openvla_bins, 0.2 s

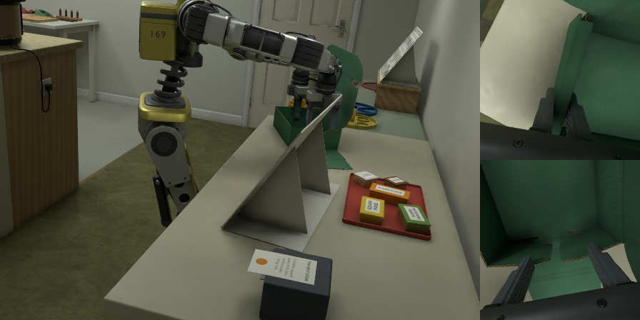R 274 -114 1654, -7 93 36, 98 0 20, 73. L 222 -180 1907, -8 93 35, 15 36 -92, 15. Base. Camera 542, 10 -93 -36

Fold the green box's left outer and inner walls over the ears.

128 128 128 128 128 128 172 127 134 130 129 129 128 22 128 128 128
